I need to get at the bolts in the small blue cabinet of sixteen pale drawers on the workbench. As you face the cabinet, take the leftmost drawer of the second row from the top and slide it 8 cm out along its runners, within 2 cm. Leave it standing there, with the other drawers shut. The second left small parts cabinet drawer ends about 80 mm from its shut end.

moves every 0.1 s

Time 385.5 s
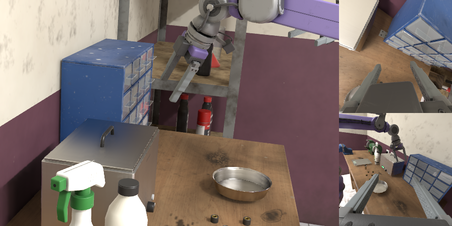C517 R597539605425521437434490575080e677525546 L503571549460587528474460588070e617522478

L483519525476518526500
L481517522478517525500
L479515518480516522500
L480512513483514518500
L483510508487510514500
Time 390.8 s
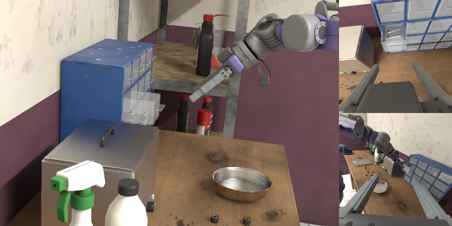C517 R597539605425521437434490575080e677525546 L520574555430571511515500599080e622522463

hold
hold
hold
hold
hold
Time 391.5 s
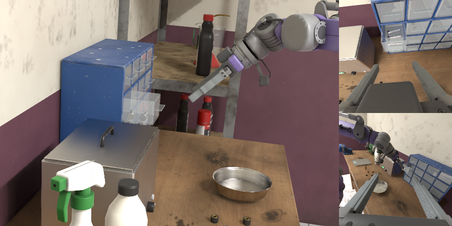C517 R597539605425521437434490575080e677525546 L520574555430571511515500599080e622522463

done
